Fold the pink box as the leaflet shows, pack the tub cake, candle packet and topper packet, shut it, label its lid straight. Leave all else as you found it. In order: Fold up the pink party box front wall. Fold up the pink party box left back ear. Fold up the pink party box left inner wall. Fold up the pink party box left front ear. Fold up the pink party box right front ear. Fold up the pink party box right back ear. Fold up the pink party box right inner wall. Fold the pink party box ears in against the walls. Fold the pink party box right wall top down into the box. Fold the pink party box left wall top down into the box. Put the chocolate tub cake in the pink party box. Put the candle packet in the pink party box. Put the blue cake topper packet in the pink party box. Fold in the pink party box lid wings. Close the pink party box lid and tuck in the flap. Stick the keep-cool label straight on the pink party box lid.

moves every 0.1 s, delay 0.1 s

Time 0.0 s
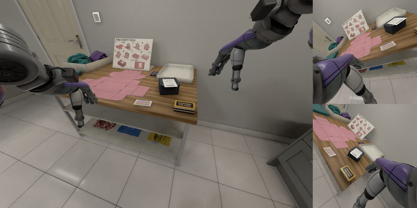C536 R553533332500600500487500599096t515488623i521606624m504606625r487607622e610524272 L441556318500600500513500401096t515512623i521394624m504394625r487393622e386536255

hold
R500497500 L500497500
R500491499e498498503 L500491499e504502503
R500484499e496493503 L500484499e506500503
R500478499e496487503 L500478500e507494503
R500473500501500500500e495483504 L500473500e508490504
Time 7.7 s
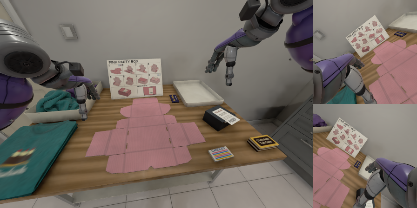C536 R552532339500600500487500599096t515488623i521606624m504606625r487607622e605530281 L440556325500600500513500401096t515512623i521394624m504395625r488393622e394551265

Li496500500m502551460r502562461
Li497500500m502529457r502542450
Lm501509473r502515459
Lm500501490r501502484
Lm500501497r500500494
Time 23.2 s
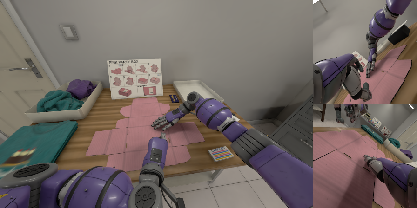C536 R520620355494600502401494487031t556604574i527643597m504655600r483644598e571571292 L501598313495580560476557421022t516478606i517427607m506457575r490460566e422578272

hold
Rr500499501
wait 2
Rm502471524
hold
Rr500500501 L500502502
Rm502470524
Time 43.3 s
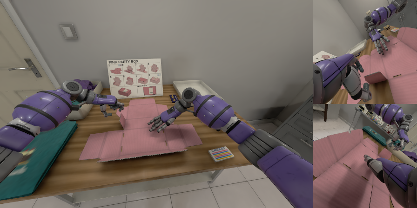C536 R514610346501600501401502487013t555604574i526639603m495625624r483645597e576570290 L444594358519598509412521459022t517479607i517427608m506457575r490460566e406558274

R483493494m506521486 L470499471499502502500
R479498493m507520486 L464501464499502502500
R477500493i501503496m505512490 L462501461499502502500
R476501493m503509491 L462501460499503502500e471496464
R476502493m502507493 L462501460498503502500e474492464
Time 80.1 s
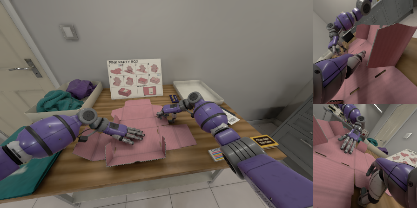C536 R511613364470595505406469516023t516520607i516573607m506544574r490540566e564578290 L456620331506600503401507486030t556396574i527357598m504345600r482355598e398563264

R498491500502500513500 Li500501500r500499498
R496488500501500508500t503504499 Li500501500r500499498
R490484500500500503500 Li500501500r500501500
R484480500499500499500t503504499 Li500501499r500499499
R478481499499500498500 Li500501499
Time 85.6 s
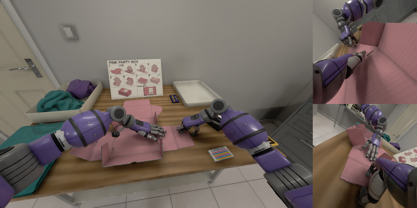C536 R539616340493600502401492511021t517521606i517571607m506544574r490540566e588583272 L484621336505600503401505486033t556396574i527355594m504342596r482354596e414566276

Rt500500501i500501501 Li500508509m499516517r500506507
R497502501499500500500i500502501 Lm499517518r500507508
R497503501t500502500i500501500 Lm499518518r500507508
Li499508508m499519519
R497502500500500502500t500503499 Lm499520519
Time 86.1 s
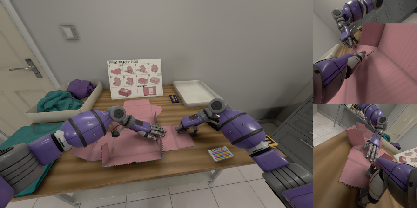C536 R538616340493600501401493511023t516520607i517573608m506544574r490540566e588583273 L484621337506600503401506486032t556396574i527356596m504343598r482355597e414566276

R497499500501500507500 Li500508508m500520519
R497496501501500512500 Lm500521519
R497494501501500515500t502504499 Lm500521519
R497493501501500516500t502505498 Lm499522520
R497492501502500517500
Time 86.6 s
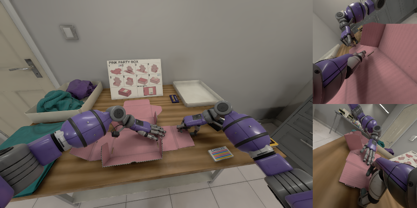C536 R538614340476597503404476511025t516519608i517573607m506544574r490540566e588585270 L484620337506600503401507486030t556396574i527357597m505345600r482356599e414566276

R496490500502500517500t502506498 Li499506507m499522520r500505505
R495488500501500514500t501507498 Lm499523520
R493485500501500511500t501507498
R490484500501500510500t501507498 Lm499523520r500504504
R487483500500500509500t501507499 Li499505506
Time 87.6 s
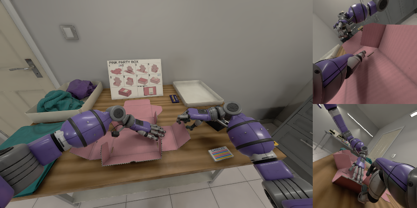C536 R531598339445583507417444509017t517526604i517573607m506544574r490540566e586588268 L484620337507600503401507486029t556396574i526358599m504346601r482357599e414566276

Rt500498503 Lm499525521
R494502501t500497503 Li500503503
R484497499499501498500t500497503 Li500503502r500501501
R474495498499501495500t500497503 Li500503502
R468498498499501492500t500496504 Li500502501
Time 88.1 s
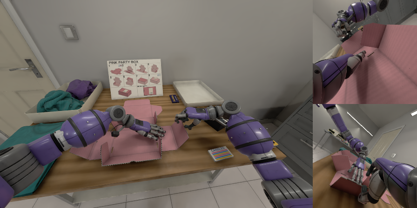C536 R528596339447584507416446510018t517525605i517573607m506544574r490540566e586588268 L484620337507600503401507486029t556396574i526358599m504346601r482357599e414566276

R465502498498500490500 Li500501500m500526521r501500501
R465507499498500491500t499493505 Li500500498
R466511499499500494500t499493504 Li501500497r501500500
R468509498t500497501 Li501499497m499527522r501503503
Rt500499500 Li500498496m499528523r500503503
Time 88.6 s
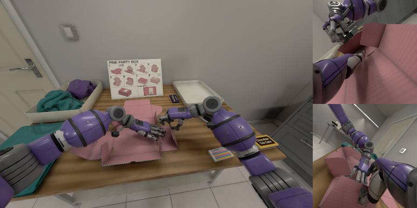C536 R510598337460591505409459511024t516519609i517573607m506544574r490540566e581588272 L484621337506600503401507486031t556396574i527356596m505345599r483355598e414566276

R513496503500500499500t500500499 Li500498496m499529524r500501500
R536485506500499497500t500502498 Li500501501
R540475506500495495500 L496517497i500502504m499530524
R529474506499493494500t501502498 L496513497m499531525r500502502
R512479508499495495500t500502499 L496503497i500501501
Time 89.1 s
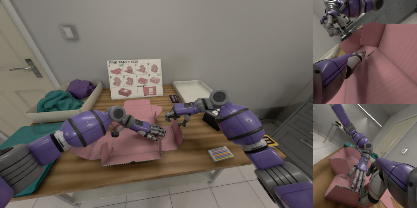C536 R521591338464593504407464507024t516519607i517573607m506544574r490540566e584584275 L484620336506600503401506485031t556396574i527356596m504345599r483355597e414566276

R499486509499497496500 L496494498i500501501r500502502
R494488509500498496500t500501500 L496487499r500499500e501482509
R493488508500499496500 L496483499m501526518
R494488508500499497500 L496480499m501518511r500499499
R491492511501498496500 L494481498
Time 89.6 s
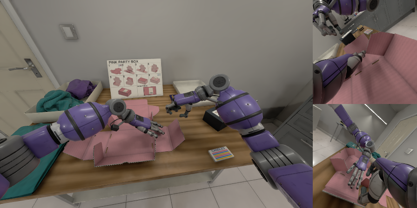C536 R520582342472596501404472503022t517521607i517573607m506544574r490540566e581575284 L483611335498600500401498486016t556396574i527357597m504374623r483356598e413559278

R482500518503497494500 L487487495m500487492
R473509525505497492500 L479496492500501501500m500476483
R467515529506496491500 L474502489m500477482
R466516530507496491500 L473505488499501500500
R469516528507496492500 L475507490499501500500m500494494
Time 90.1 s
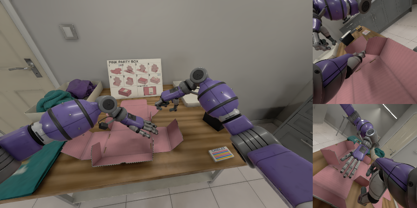C536 R509586354484599506401484495022t517521607i517573607m506544574r490540566e570569293 L473609331497600500401497486028t556396574i527357597m504351606r483356598e406557274

R475515523505497493500 L481510492m500497497
R484511516 L490516496e495503495
R491508510502500499500 L498519499500501500500
R495508509 L500520500
R494507508 L501520500
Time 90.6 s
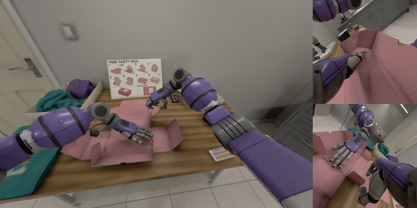C536 R499592364492599511401493491022t517521607i517573607m506544574r490540566e556562299 L467616328497600500401497488030t556396574i527357597m504347602r483356598e401559269

R493507508 L500521500
R495507507 L500521499m500503504
R498504505 L500518498m499505506r499501502
Li499502503m499506508r499502502
Lm499509511r499503504
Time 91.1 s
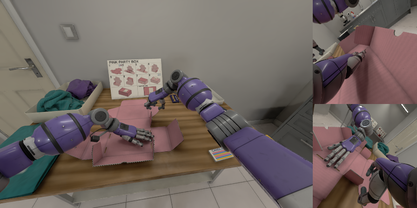C536 R497594367492599512401493491022t517521607i517573607m506544574r490540566e552560301 L467621329503600502401503488035t556396574i527353592m505340593r483352593e402563268

L501512499497500508500m499509512r499504505
Li499504506m499510513
Li499505506m499511514r499505507
Lm499510512r499506507
R501502501 Li499505506m499511513r499507508
Li499506507m499512513
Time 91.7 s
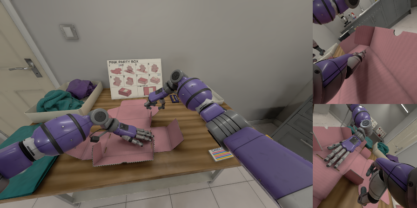C536 R497594367492599512401493491022t517521607i517573607m506544574r490540566e552560301 L467621329504600502401505488033t556396574i527354594m505342596r482353595e402564268

R501501501 Li499507508m499513514r499505506
Lm499513514r499506506
L499513498i499507507
Li499507507m499513514
L503513499m499513514r500505506
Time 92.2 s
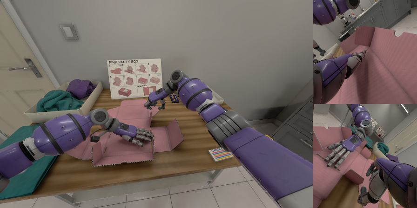C536 R497594367492599512401493491022t517521607i517573607m506544574r490540566e552561301 L467620329505600502401505488032t556396574i527356596m504343597r482355597e402564268

L508512499i499507507m499514515r500505506
L511508500i499507507m499514515
L511503500i499507507m499515515
L510498499m500515514r500503503
L509492499i499503503r500502502
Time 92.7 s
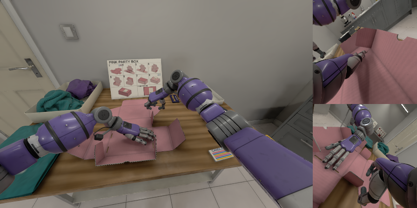C536 R497594367492599512401493491022t517521607i517573607m506544574r490540566e552561301 L471618330503600502401504488026t556396574i526362602m504349604r482359602e404563269

L506487499m500510509r500497497
L502482499i501495495m501507506r500495495e501484508
L497479500i501494494m502505505
L493481500i501494495m501493494
L485491499i500497497m500490491
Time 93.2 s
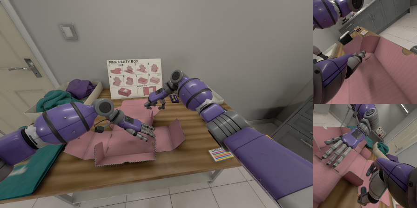C536 R497594367492599512401493491022t517521607i517573607m506544574r490540566e552560301 L471608329497600500401497488023t556396574i526358598m505359614r482355598e403557272

L477500498500501501500m500490491r500499499
L474505498m500493492
L475508498500501500500i500501500r500499499
L484513499i500501500r500499498
L494518500i501496495m500499499
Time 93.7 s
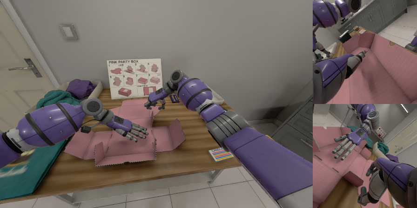C536 R497595367491599512401493491022t517521607i517573607m506544574r490540566e552560301 L460610328496600500401496489027t556396574i526361602m504348602r482354597e399557268

L500521500i501495494
L501521499r500499498
L500521500r500499498e503506500
L500524499i500498497m500501502e504506501
L500522499i499502502m499501502
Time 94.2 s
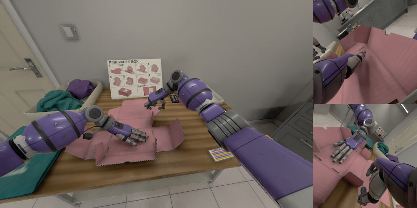C536 R497594367492599512401493491022t517521607i517573607m506544574r490540566e552561301 L460619329501600502401501489032t556396574i527356596m505342596r483354597e400561267

L500518498i499503503m499503504r500504504
L500516498i500501500m499505506r500502501
Li499504503m499505507r500504504
R499501501t500501500i500499500 Li500501500m499506507r500502500
R494507501t500505500i500495500 L500515498i499504503m499507508r500505504
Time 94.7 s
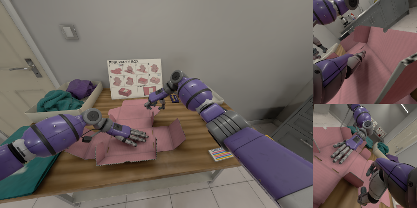C536 R497594367492599512401493491022t517521607i517572607m506544574r490540566e552561301 L460621329505600503401505489033t556396574i527355595m505342596r483353596e399563265

R488514501500501500500 L501515498i499502500m498507509r500503501
R489517501i501496500 L501515498i499504502m498510513r499502501
R495516502i500498500 Li500502500m499511514r499503502
R499516502t501501500 Li500503502m499511514
R500516501t500500499i500497499m500500499r500500499 Li500503503m499512514r500504504
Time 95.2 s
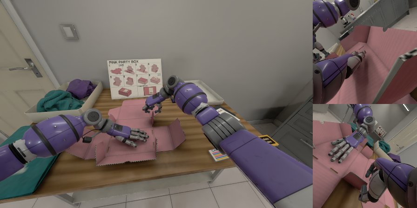C536 R493601367492599512401493492014t517526607i517567608m506544574r490540566e549562301 L460621329505600503401505489034t556396574i527354592m505341594r482353593e399563265

R500511501t500499500i500499500m501500500r500499500 Li499503504m498513515r500504505
Rt500502499i500498499m500500499r499500500 Li499503505m498514516
Rt500501500i500501500m500500501 L500513498m498514516r500504506
Li500504506m498515516r500504506
Rt500501501i500499501r501500500 Lm498516517
Rt500504501i500496501 Li500505506m498517517r500505506
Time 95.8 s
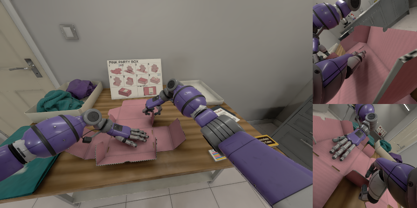C536 R493605367492599512401493492012t517528606i517566607m506543574r489540566e548564300 L460621329505600503401505489033t556396574i527354593m504341595r482354594e399563265

Rt500505500i500495500 Lm498520520r500505506
Ri501495500 Li499506507m498520520r500505506
Ri501495500 Li499506507m498521520r500505506
Rt501501500i501495500 Li500504505m498521520r500505507
Rt500502500i500495500 Li500504505m498521520r501505507
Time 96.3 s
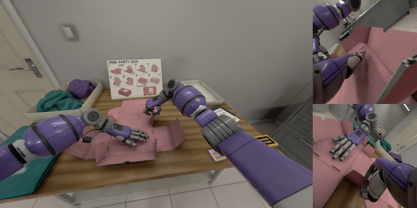C536 R493605367492599512401493492004t517533606i519559608m506543575r490540566e548564300 L461621329506600503401506489031t556396574i527356596m504344598r482355597e399563265

Rt500503500i500495500 Li500505506m499522520r501505506
Rt500503500i500495500 Lm498522521r501504505
Rt500499499i500499499 Li499504505m498520519r501505505
Rt501504497i501496497m500500498r500500499 Lm498520519r500503503
Rt501510494i502491494m500500497r500500497 Lm498522520
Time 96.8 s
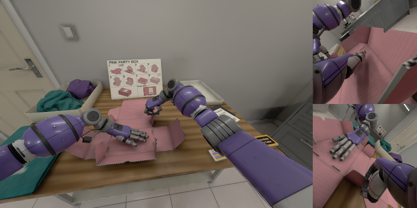C536 R493605367492599512401493492000t517535607i519554608m506543575r490540566e548564300 L461620329506600504401506489031t556396574i527357597m505344599r482356599e399563265

Rt502516491i503487491m500500497 Li499504504m498523521r500503503
Rt502514492m500500497r500500497 Li499503504
Rt502516492i503487492m500500497r500500497 Li499504504m498524522
Rm500500497 Li500503503m498525522
Rt502516491m500500497r500500497 Li500505505
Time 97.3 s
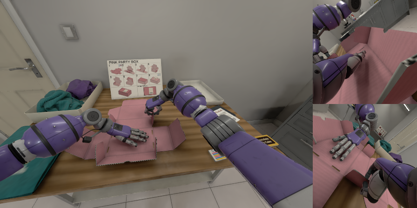C536 R493605367492599512401493491000t518537606i519551606m506545571r490540561e548564300 L461620329506600503401506490031t556396574i527356597m504344599r482356598e399563265

Rm500500497 Li500504504r501503503
R500502502499501500500m500500497r500501497 Lm498526522
Lm498526523
Rm500500497 Lm498527523r501503502
R501502501m500500497r499501499 Lr501502502
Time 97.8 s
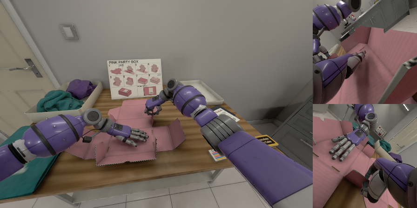C536 R492605367491599512401492492000t518537606i519551607m507545567r490541557e548564300 L461620329506600503401506490030t556396574i527357597m504345600r482356598e399563265

R501497496503500500500 Lr501503503
R501490489506500500500m500500498r500501499 Lr501502502
R502489483510500501500 Li499503503m498528523
R502491481514500502500e532524483
R501494482515500502500
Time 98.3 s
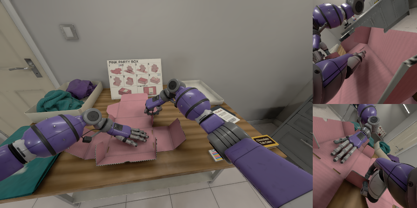C536 R493600363490597524401492491000t518537606i519551607m507545563r490543556e559573294 L461620329506600503401507490030t556396574i527357597m505345600r483356598e399563265

R501497483516500502500i503486489m500500499 Li499503504m498529523r501501502
R501499484517500502500 Li499502503m498530523
R501501486517500502500
R501503486516500502500
R501505484516499501500 Lm498530524
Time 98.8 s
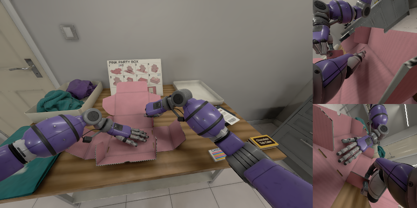C536 R493598357487585551401492489000t517538606i520551607m507545562r490543556e569581286 L461620329506600503401507490030t556396574i527357598m504345600r483356599e399563265

R501507482513499501500
R501510479508500501500 Li499502502r500501501
R501513479499500500500
R500515481490500498500 Lr500500501
R500517483485500498500
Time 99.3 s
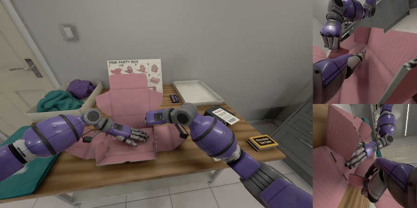C536 R494599347486575565401492488000t516538605i520552607m507545562r490543556e576588276 L461620330506600503401507490030t556396574i526357598m504345600r482356598e399563266

R500517484483500498500 Li500501502m499530524r501500500
R500514490488500498500 Lr501500500
R499508497494499499500 Li500501501r501501501
Li500505504r501500499
Rt504514492 Li500502501
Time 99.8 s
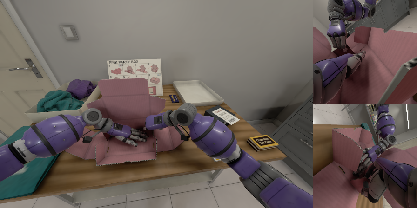C536 R494604340487585550401492489000t516538605i520552607m507545562r490543556e575588276 L461620329506600503401507490030t556396574i526357598m504345600r483356599e399563265

Li500501500
L496513498i500500499r500499498
L497506498i500500499r500499497
L497500498i501500498
L496494498i501499497r500498496
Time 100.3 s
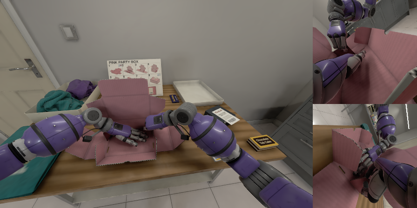C536 R494604340487586550401492489000t516538605i520552607m507545562r490543556e575588276 L461619329505600503401505490028t556396574i526359600m504347603r483357601e399562266

L489482499i501497496m500526519
L481469498i500497496m501521514
L473462496m501510506
L467461493499500502500i500497496m501486491
L468471486499500498500m501477483e479483480
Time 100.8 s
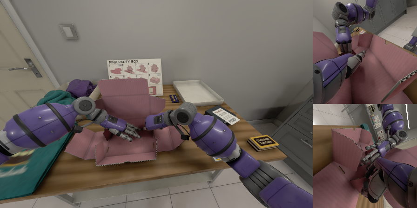C536 R494604340487586550401492489000t517537605i520551607m507545562r490543556e575588276 L454606327498600501401498489015t556396574i527360601m503373622r483358601e395555264

L473481480500500493500m501480483
L478490475501500488500m500488489
L484498471501500484500m500495495
L487501469501500482500
L486502469501500482500
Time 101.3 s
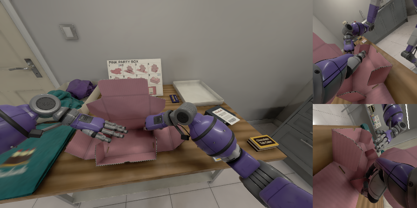C536 R494604340487586550401492489000t517537605i520551607m507545562r490543556e575588276 L441596316514599502402514489028t556396574i526359600m504347602r483358601e383551248

L482509473501500485500
L478518481501500490500
L479523489500500494500
Rt504514493i503485488 L484524496
L491522501
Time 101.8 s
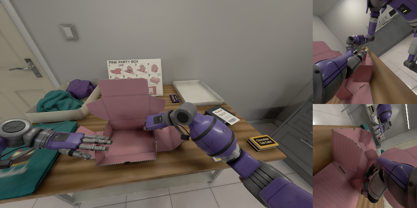C536 R494604340487586550401492489000t517537605i520551607m507545562r490543556e575588276 L432602303537593504408537490028t556396574i526359600m504347602r483358601e378553232

L497516505e503504507
L499509510
L498504515
L498503518i499499498
L498504519i499500499
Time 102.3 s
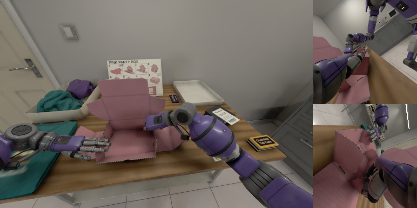C536 R494604340487586550401492489000t517537605i520551607m507545562r490543556e575588276 L429608308538592504408539490030t556396574i528356597m504347602r483358601e380557238

L498505519i498504503
L498506518i499501500
L498509517499500502500i499504503
L498512516498500502500i501500498
L499514513497500502500i501504502
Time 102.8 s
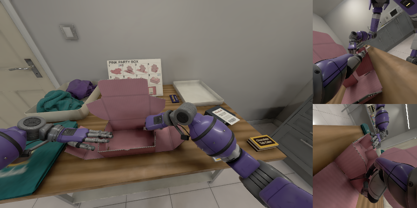C536 R494604340487586550401492489000t517537605i520551607m507545562r490543556e575588276 L428609317539592504408539490030t556396574i525356597m504347602r483358601e384559245

L499516511497500502500i502500497
L500516508498500502500i502501498
L501514507498500502500i502498495r499498497
L504513505i501500501r496499499
L508512504i501502503r496501501
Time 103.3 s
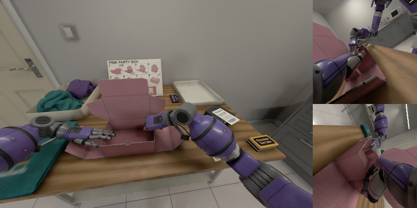C536 R494604340487586550401492489000t517537605i520551607m507545562r490543556e575588276 L428614322540592501409539490031t556396574i527355592m504347602r487354596e389563253

L507511502i500503505r495501501
Li500504507r495501501
Rt505514493 L501509501497499503500t499500500i500505508r494502502
Li500510512r494503503
Rt504512495i503487490 Li500509512r493504504
